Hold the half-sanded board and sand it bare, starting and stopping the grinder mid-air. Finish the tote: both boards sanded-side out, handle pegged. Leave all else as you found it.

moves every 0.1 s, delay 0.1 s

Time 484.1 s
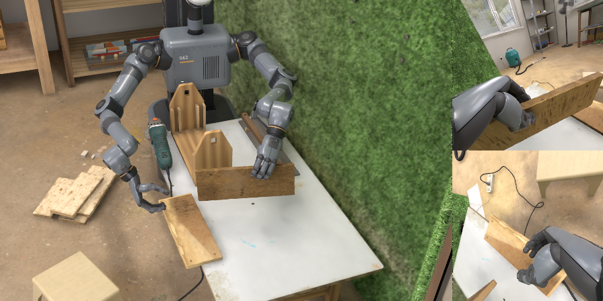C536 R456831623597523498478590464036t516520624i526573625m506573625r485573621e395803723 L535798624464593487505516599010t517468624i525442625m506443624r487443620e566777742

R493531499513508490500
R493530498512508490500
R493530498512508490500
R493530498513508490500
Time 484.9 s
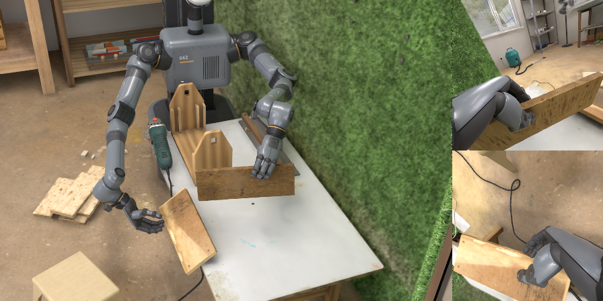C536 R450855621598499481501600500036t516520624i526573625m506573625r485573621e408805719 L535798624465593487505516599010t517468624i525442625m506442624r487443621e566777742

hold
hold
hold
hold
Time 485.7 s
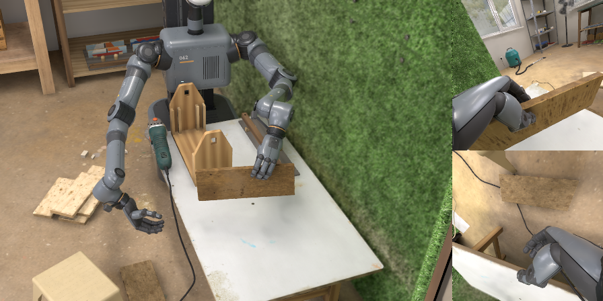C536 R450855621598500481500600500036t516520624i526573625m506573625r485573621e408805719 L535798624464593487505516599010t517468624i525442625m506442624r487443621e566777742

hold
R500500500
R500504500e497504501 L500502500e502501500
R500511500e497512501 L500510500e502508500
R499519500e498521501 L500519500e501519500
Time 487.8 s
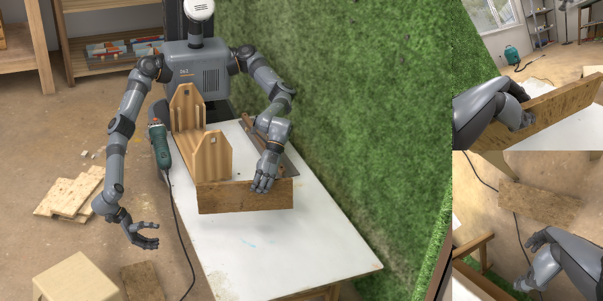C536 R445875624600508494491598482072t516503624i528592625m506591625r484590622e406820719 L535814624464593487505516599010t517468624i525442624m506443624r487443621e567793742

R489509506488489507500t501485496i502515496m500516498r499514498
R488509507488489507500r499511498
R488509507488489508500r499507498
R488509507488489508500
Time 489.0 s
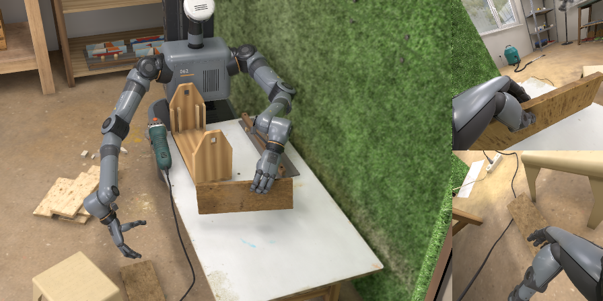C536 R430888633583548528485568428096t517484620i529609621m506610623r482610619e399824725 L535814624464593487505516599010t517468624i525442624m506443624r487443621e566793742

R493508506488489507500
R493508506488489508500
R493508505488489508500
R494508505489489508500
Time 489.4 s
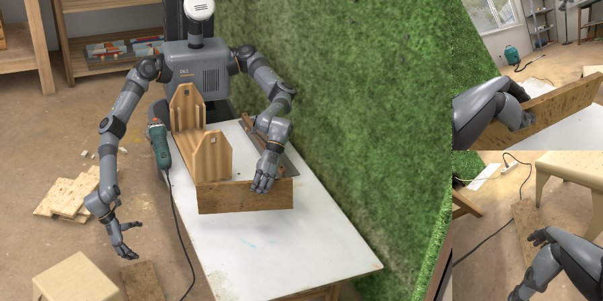C536 R426893636572562531491552415096t517484620i529609621m506610623r482610619e395827729 L535814624464593487505516599010t517468624i525442624m506443624r487443621e566793742

R494508505489489507500
R494508505488488507500
R494508505488488508500
R496508504489489508500
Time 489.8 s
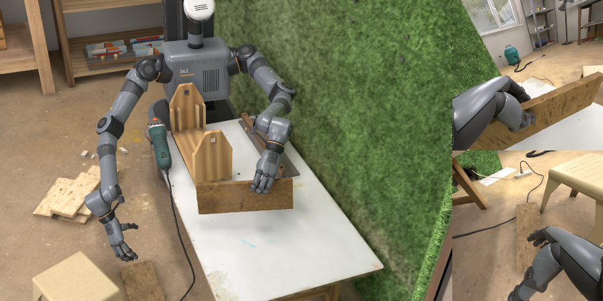C536 R423897638559575531502536407096t517484620i529609621m506610623r482610619e392829732 L535814624464593487505516599010t517468624i525442624m506443624r487443621e566793742

R497508504489489508500e492501507
R497508504489488508500
R496508504489488508500
R497508504488489508500
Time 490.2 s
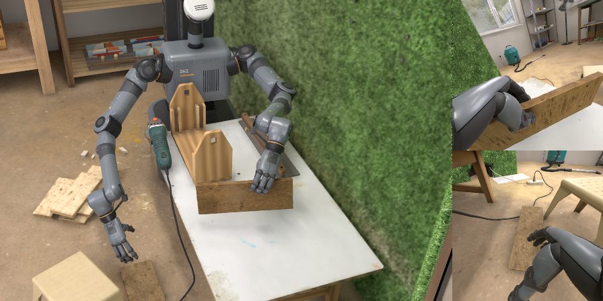C536 R421901639544586526515522404096t517484620i529609621m506610623r482610619e389830735 L535814624464593487505516599010t517468624i525442624m506443624r487443621e566793742

R497508505488489508500
R498508504489488508500
R498508504489488508500
R497508504489489508500
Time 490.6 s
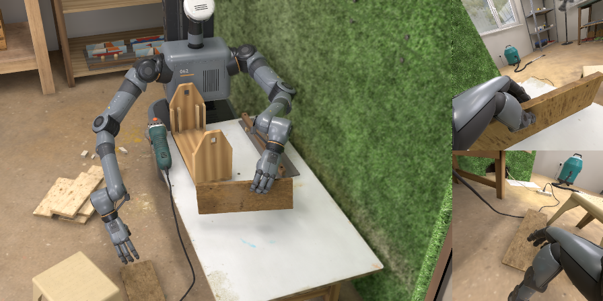C536 R419905641530594517530508405096t517484620i529609621m506610623r482610619e386831739 L535814624464593487505516599010t517468624i525442624m506443624r487443621e566793742

R497508504489489508500
R497508504489488508500
R497509504489488508500
R497509504488489508500
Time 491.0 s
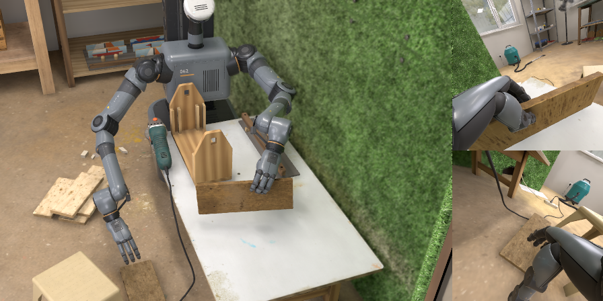C536 R418909642516599505546497411096t517484620i529609621m506610623r482610619e384833743 L535814624464593487505516599010t517468624i525442624m506443624r487443621e566793742

R498507504491492506500
hold
hold
R500499500500500500500
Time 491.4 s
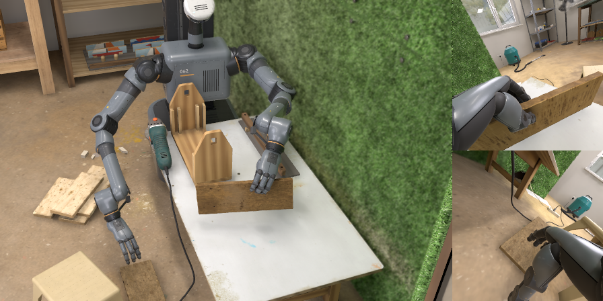C536 R417911643509599496555492417096t517484620i529609621m506610623r482610619e383834746 L535814624464593487505516599010t517468624i525442624m506443624r487443621e566793742

hold
R500501499
R502509496
R503517493
R503520491
R503519491
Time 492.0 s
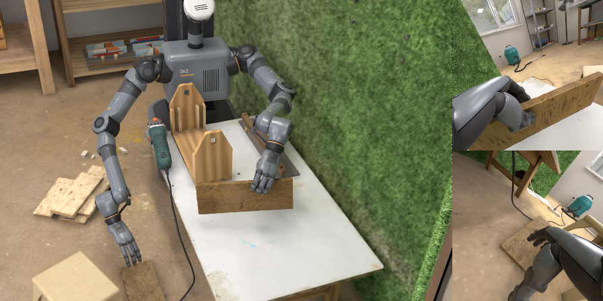C536 R417915641509599496555492417096t517484620i529609621m506610623r482610619e386835743 L535814624464593487505516599010t517468624i525442624m506443624r487443621e566793742

R502518493
R501515496
R501512497
R500510498
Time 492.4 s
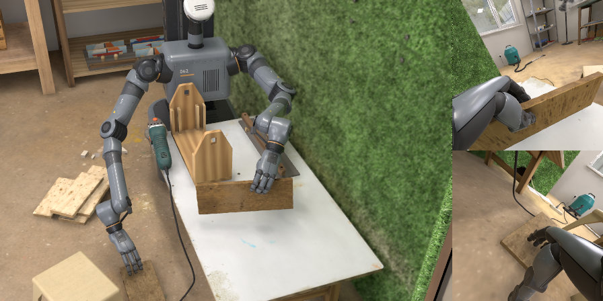C536 R418923639509599496555492417096t517484620i529609621m506610623r482610619e394836738 L535814624465593487505516599010t517468624i525442624m506443624r487443621e566793742

R500509499
R498511503 Lt505464484i498520491m500516491
R496511510
R494510516m500500501
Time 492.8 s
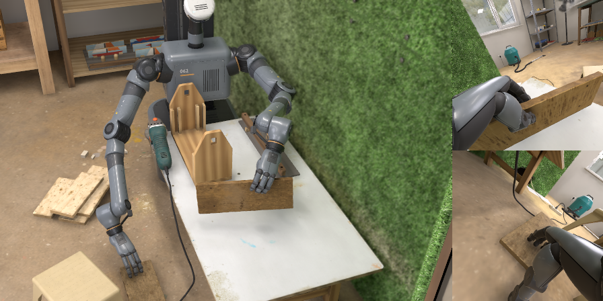C536 R418925637510599494555489417096t517484620i529609621m506610622r482610620e397837736 L535814625464593487505516599010t517468624i525442624m506443624r487443621e566793742

R493508519
R493506520m500491503
R492506520m500489504
R492506520m500487504
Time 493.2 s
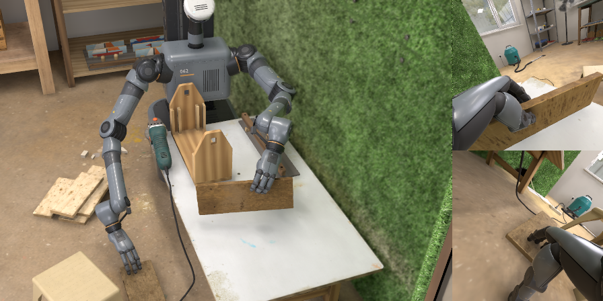C536 R416926643510599493555489417096t517484620i529609621m506618620r482610619e391838743 L535814624464593487505516599010t517468624i525442624m506443624r487443621e566793742

R492506520m500486504
R492506520m500484504
R492506520m500483504
R492506520m500483504
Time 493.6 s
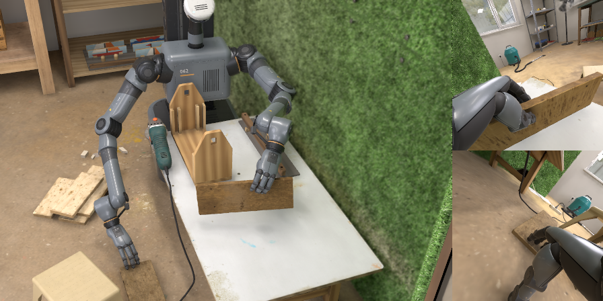C536 R413926650510599493555489417096t517484620i529609621m506616621r482610619e385839749 L535814624464593487505516599010t517468624i525442624m506443624r487443621e566793742

R492506520m500484503e488496511
R492506521m500484503
R493505519m500495501
R494502516t500499500m500508499
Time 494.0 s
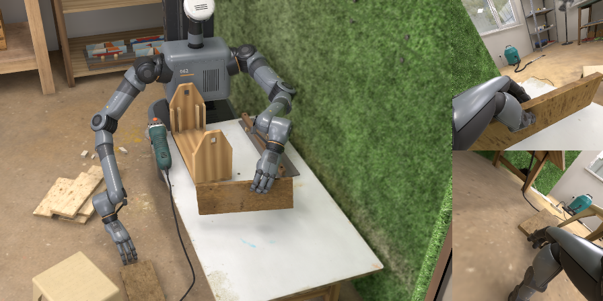C536 R410927657509599495555490417096t517485620i529609621m506600625r482610620e380838755 L535814624464593487505516599010t517468624i525442624m506443624r487443621e566793742

R496502510m500511498
Rt500497499
hold
hold
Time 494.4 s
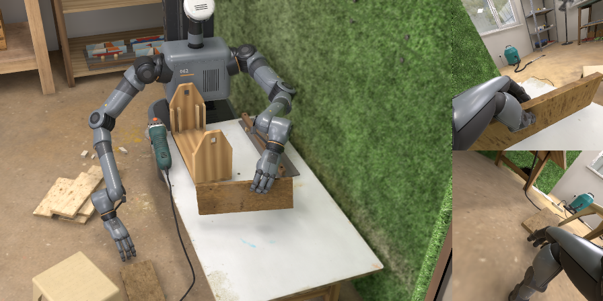C536 R408927661509600496555492417096t517486621i529609621m506609623r482610620e378837758 L535814624464593487505516599010t517468624i525442624m506443624r487443621e566793742

R490487493501502499500t500497499
R482474484501506500500
R485476471502511500500t500499500
R493489465503515500500t500501500
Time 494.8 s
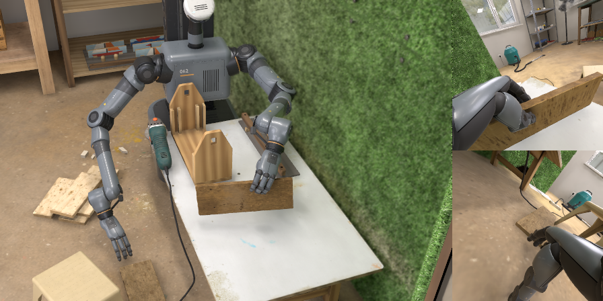C536 R404922658509600497551493414096t517483620i529609621m506610623r482610620e376835757 L535814624464593487505516599010t517468624i525442624m506443624r487443621e566793742

R496497462504516501500
R497499462503516501500
R497502464503516501500
R498506468503514501500
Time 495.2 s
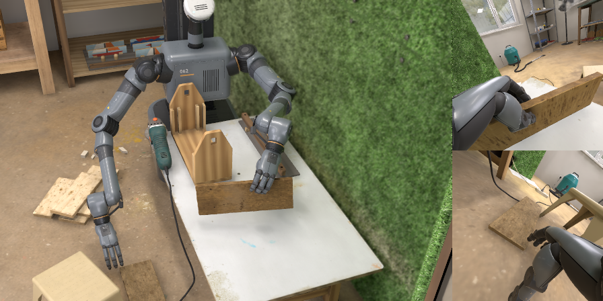C536 R402920643508600501531498405096t517484620i529609621m506610623r482610620e385836746 L535814624464593487505516599010t517468624i525442624m506443624r487443621e566793742

R499510479502509501500
R500513490500504501500
R499516497500502501500
R500515499
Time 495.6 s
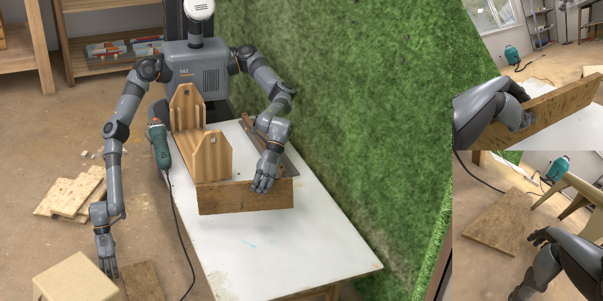C536 R401924633508600503517502402096t517484620i529609621m506610623r482610620e397835735 L535814624465593487505516599010t517468624i525442624m506443624r487443621e566793742

R503510502
R507503505
R509502509500498500500
R509502511500496500500
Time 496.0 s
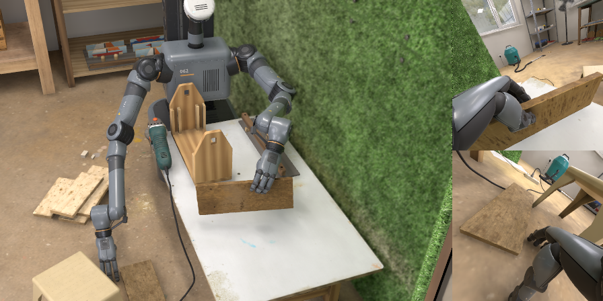C536 R402928634507600502516501401096t517484620i529609621m506611623r482610620e401836733 L535814624464593487505516599010t517468624i525442624m506443624r487443621e566793742

R509502513501495500500
R510501514501493500500
R509501514501492500500m500497501
R509501514501493499500i500499501
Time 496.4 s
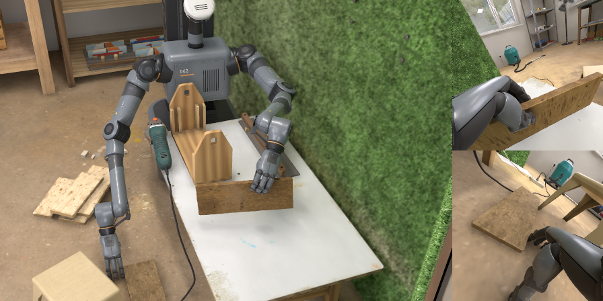C536 R406928638506600502523501403096t517484620i529610621m506612622r482610620e396838739 L535814624464593487505516599010t517468624i525442624m506443624r487443621e566793742

R510501514501493499500m500496502
R510501514501493500500
R510502514501492500500m500496501
R509502515501492500500
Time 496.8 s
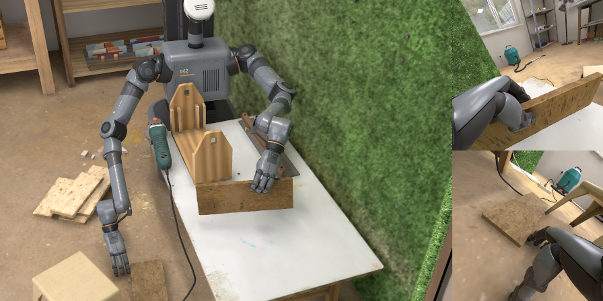C536 R409928643506600503532500405096t517484620i529609622m506612623r482610620e392839743 L535814624464593487505516599010t517468624i525442624m506443624r487443621e566793742

R509502515502493500500m500495501
R510502515502493500500
R510502515502492500500
R509502514502492500500i500500499
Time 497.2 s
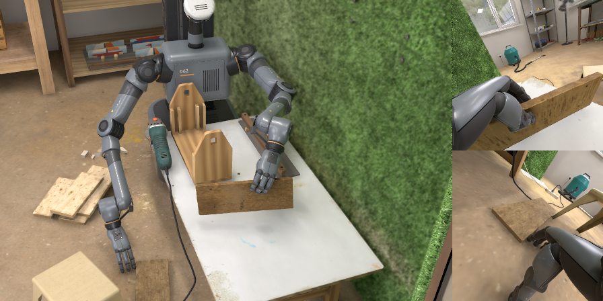C536 R412928649506600503541500409096t517484620i529609622m506610623r482610620e389839747 L535814624464593487505516599010t517468624i525442624m506443624r487443621e566793742

R506503510
Ri500501499
hold
hold
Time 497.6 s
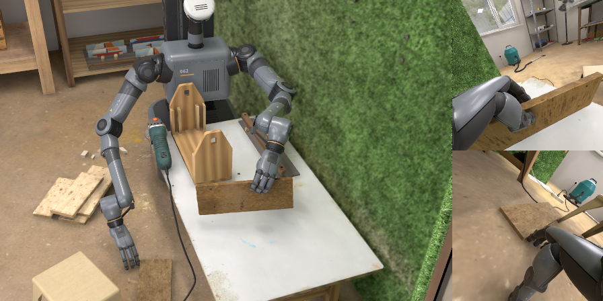C536 R414927652506600504546501411096t517484620i529608622m506610623r482610620e387839749 L535814624464593487505516599010t517468624i525442624m506443624r487443621e566793742

Ri500501500
R502500502501499500500t500496498i501506497m500502498r500504497
R504484502500496501500t500490496i501511493m500509494r499508495
R508469500499493501500t500486493i502516489m500515489r499512492
R512471496496489502500t500484489i502518485m500515489r499514490
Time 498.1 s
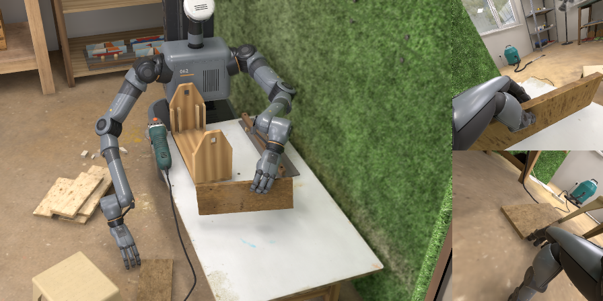C536 R415926652505600504548501412096t517480618i530612619m506612621r481613617e385839750 L535814624464593487505516599010t517468624i525442624m506443624r487443621e566793742

R515487496494485504500i501512490m500512491e495492494
R516497496493484504500i501505496m500508495r499508493
R515500495493484504500m500504497
R516501495493484504500
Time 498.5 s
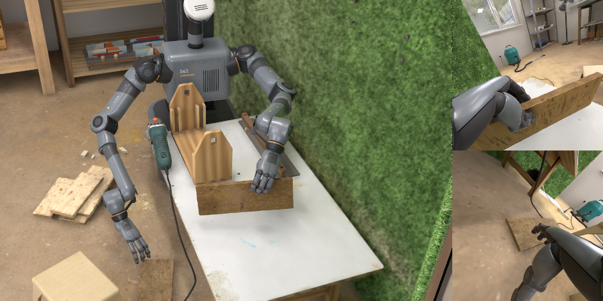C536 R421918650501600496565497424096t516465608i532630606m506628609r480627607e382836748 L535814624464593487505516599010t517468624i525442624m506443624r487443621e566793742

R516502495492484504500
R516502495492484503500
R516502495493484503500
R516502496493484504500
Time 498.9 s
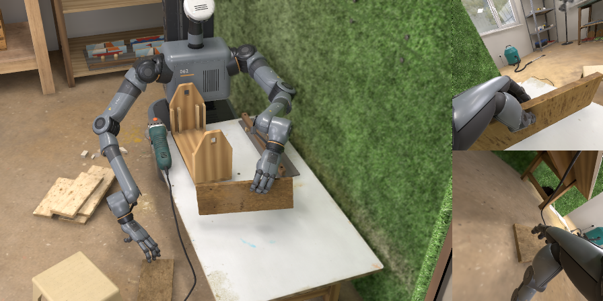C536 R428919648497599484581493442096t517464607i532629607m506630608r480630605e385835744 L535814624464593487505516599010t517468624i525442624m506443624r487443621e566793742

R516503496493484504500
R516502495493484504500
R516502495492483504500
R515502495492483504500
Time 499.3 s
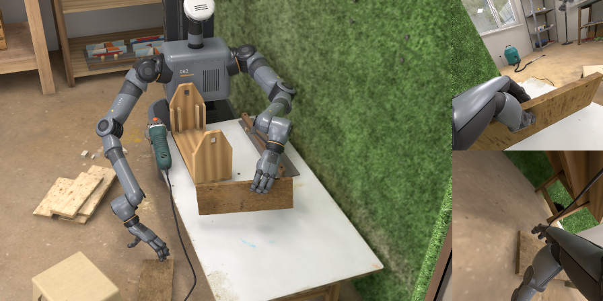C536 R435920645497596474593493464096t517464607i532629607m506630608r480630605e390835740 L535814624464593487505516599010t517468624i525442624m506443624r487443621e566793742

R515503495493484504500
R515502495493484504500
R514502496493485504500
R509501497496491502500
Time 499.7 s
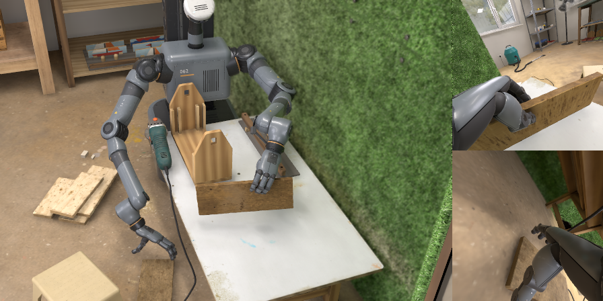C536 R441921643500593462599496489096t517464607i532629607m506630608r480630605e396836736 L535814624464593487505516599010t517468624i525442624m506443624r487443621e566793742

hold
hold
hold
R501505495t500501500i500498502m500498502r500496504
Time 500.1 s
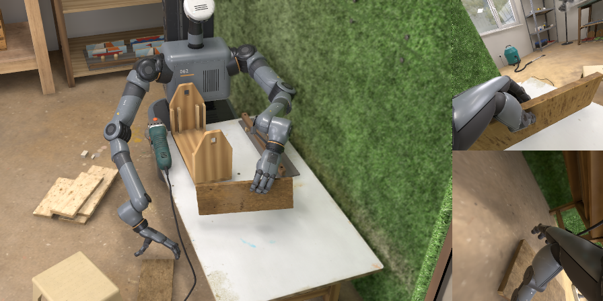C536 R444922642501591459600497497096t517464607i532629607m506630608r480630605e398836735 L535814624464593487505516599010t517468624i525442624m506443624r487443621e566793742

R502511489t500505503i500497502m500499501r501494505
R504513487t500502501m500499502r500498502
R503513489t500504504i499495504m500495504r500497502
R501512493t500508505i500495503m500497501
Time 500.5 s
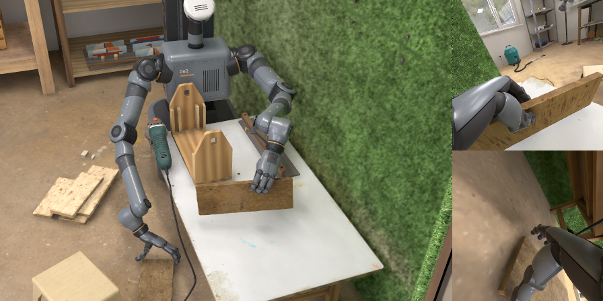C536 R445926639501591459600497497096t517467609i531626609m506629609r480625609e407835730 L535814624464593487505516599010t517468624i525442624m506443624r487443621e566793742

R501510498t500501502i500499501m500498502
R501507501t500504502i500499500m500499500r500496503
Rt501506504i500499501m500499501r500500501
Rt502509506i500497502m500498501r500496503
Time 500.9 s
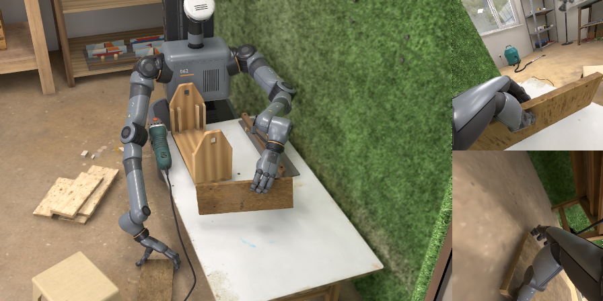C536 R445929637500591459600498497096t515466609i531623611m506626612r480623610e417833725 L535814624464593487505516599010t517468624i525442624m506443624r487443621e566793742

Rm500498501
Rt502510506i500498501m500498501
Rt502511507i500497502m500498501
Rt502512507i500496502
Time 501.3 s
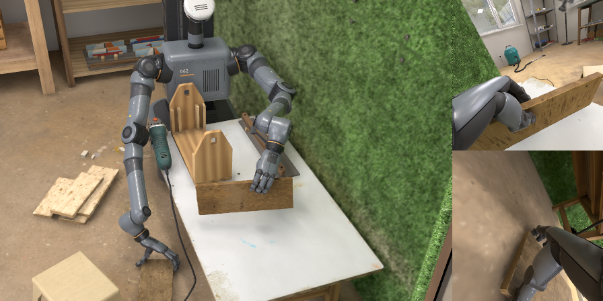C536 R445929636499591459600499496096t515467609i531622612m506623613r481620613e418832725 L535814624464593487505516599010t517468624i525442624m506443624r487443621e566793742

Rt501509506i500498502
Rt501506504i500499500m500501500
R503503503500499498500i501500500
hold
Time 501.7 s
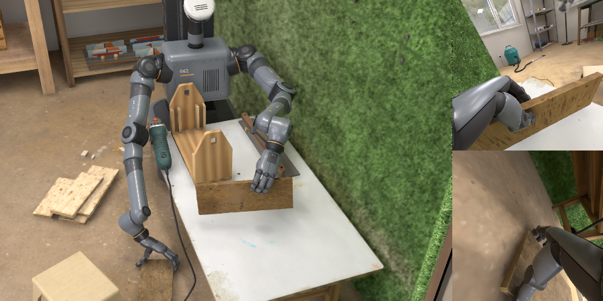C536 R444929636499591459600499496096t515469611i531621613m506623614r481620613e418832725 L535814624464593487505516599010t517468624i525442624m506443624r487443621e566793742

L501499500
hold
R502503504 L499500500
hold
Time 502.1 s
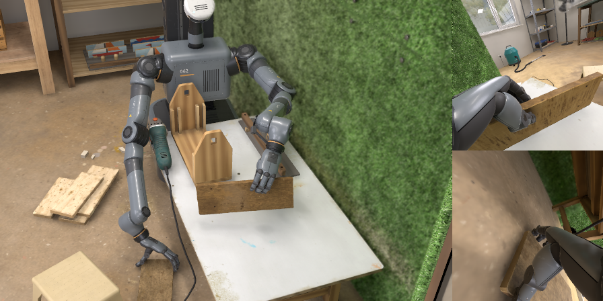C536 R444929636500591459600499496096t515468611i531621613m506623613r481620613e419832724 L535814625464593487505516599010t517468624i525442624m506443624r487443621e566793742

hold
L500499499
hold
hold
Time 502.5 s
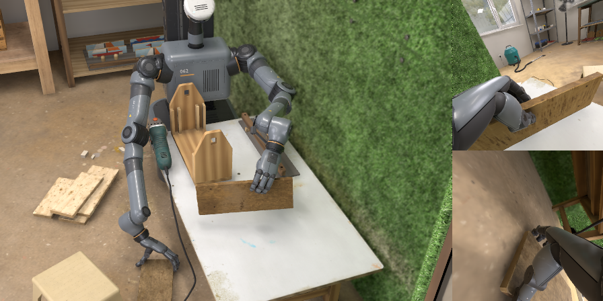C536 R444929636500591459600499496096t515468611i531621613m506623613r481620613e418832724 L535814624464593487505516599010t517468624i525442624m506443624r487443621e566793742

hold
hold
hold
hold
hold
hold
hold
hold
hold
hold
hold
hold
hold
Lm500516491r500502500
hold
hold
hold
hold
Lr500503499
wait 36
Lt505465484r500504499
hold
hold
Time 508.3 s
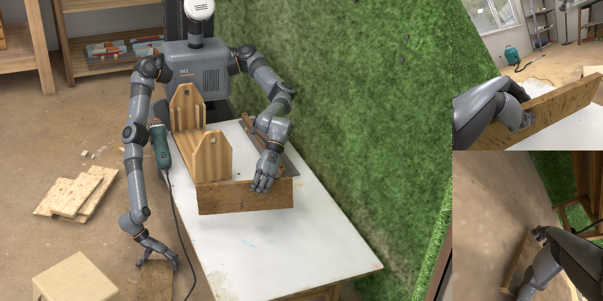C536 R444929636500591459600499496096t515468611i531621613m506623613r481620613e418832724 L535814624464593487505516599010t517468624i525442624m506443624r487443622e566793742

hold
hold
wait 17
R501502506 Li498519491m500515491r500505498
R501502510
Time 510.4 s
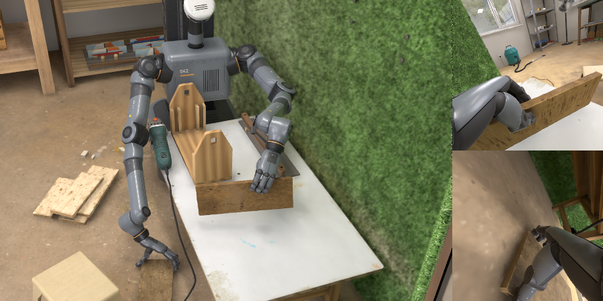C536 R444929636500591459600499496096t515468611i531621613m506623613r481620613e418832724 L535814624464593487505516599010t517469624i525442624m506443624r487444622e566793742

R500501513 L500499500
R500501515
R499501517500499499500
R497502518e476504515
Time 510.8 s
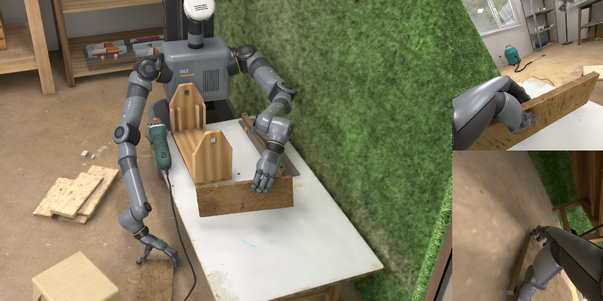C536 R444929641500591459600499498096t513471612i531621613m506623613r481620613e408836731 L535814624464593487505516599010t517469624i525442624m506444623r487445621e566793742

R496502519500499499500
R496501519t503503502i500499500r500499501
R494501518500499499500t501502502i500499501
R493501518t501502502i500498501m500499501
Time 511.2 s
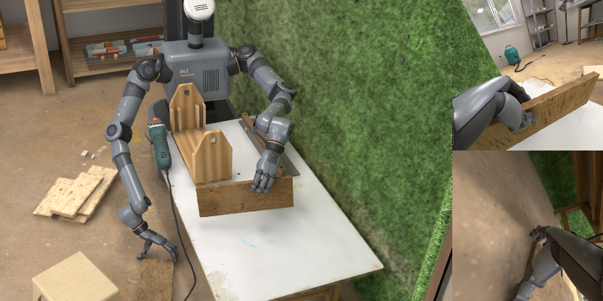C536 R442929648501591459600498499096t516474614i531621613m506624613r481619613e399838737 L535814624464593487505516599010t517469624i525442624m506444623r487445621e566793742

R493500518500498500500m500498501
R494500518t500502502m500498501
R495501517500498500500t500503502i500497502
R496501517t500504502m500498501
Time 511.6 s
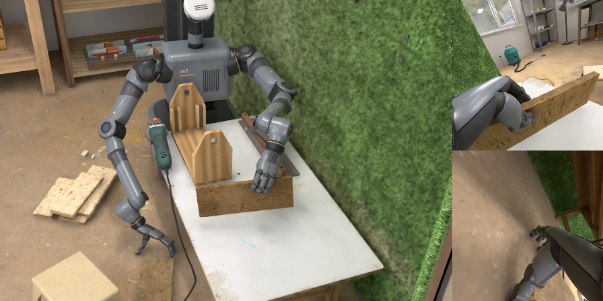C536 R440929655502591459600498501096t516476617i531620613m506622614r481619614e391838743 L535814624464593487505516599010t517469624i525442624m506444623r487445621e566793742

R495501517t501504502i500496502r500499501
R495502518501498500500t501505503i500496502m500498501
R494502518t501505503i500496502m500498501
R495502518t501505503i500496502 Lt504464484m500514492r500503499
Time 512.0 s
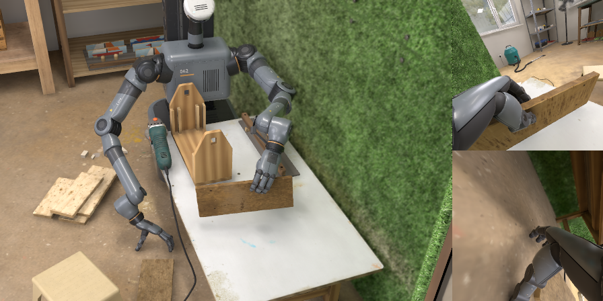C536 R438929662504591459600497503096t515481619i530618615m506620615r481618615e386838748 L535814624464593487505516599010t517469624i525442624m506444623r487445621e566793742

R497503512500499500500t502511503i499488507m500490506r500496502
Rt503515503i499488507r501491505
Rt503515503i499487507m500491505
Rt503517504i499486506m500494503r501493504
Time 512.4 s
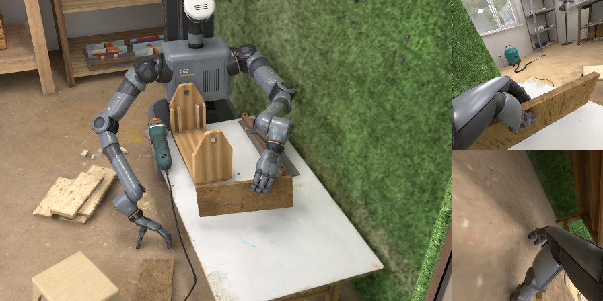C536 R437928665504591458600497504096t514487621i530615618m506612621r481612618e383838751 L535814624464593487505516599010t517469624i525442624m506443623r487445621e566793742

R499504503i499486505 L500500500
R499496503t503516503m500497501 L500504500
R498487502t503515503i499487504m500497501 L500509500
R492477500497501500500t502511501i500491503m500497501 L500511500
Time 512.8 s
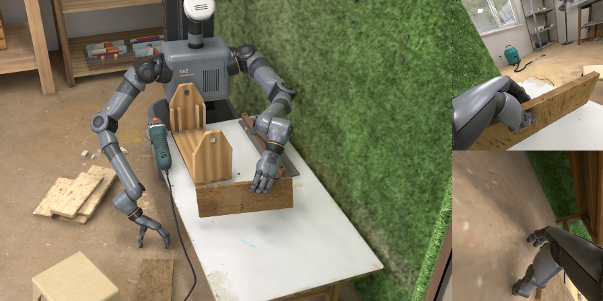C536 R436927666504591459600497504087t516501624i529603623m506607623r482607621e382837751 L535815624464593487505516599010t517469624i525442624m506443623r487445621e566793742

R486470499494501499500t501485498i500502501m500501502 L500510501
R477468499491502498500e475482517 L500510501
R478474499490502498500i501506499e479484516 L501509500
R487486500t500493498i500503499
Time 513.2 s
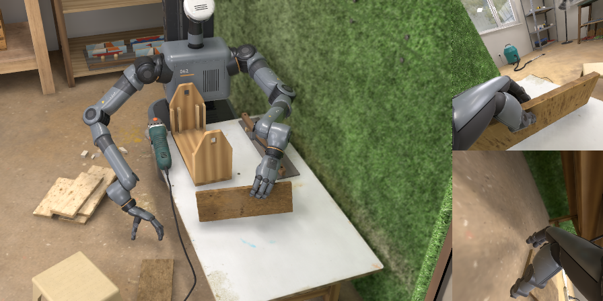C536 R429914665504586450600496501096t517492623i529603624m506607625r482607621e373831756 L535821624464593487505516599010t517469624i525442624m506443623r487445621e567796743

Rt500497499
hold
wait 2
Lt503464484m500513493r500504499
Rm500489500r500496501
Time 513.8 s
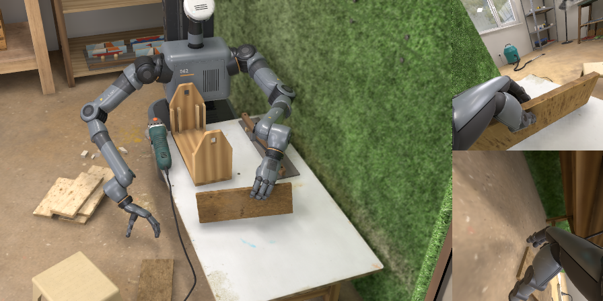C536 R427912665505585447600495501096t517487622i529605624m506607625r482607621e370829759 L535821624464593487505516599010t517469624i525442624m506443623r487445621e567796743

Rm500461492r502475500
Rm500442469r505442481
Rm500451453r505439455
Rm500474460r502461449
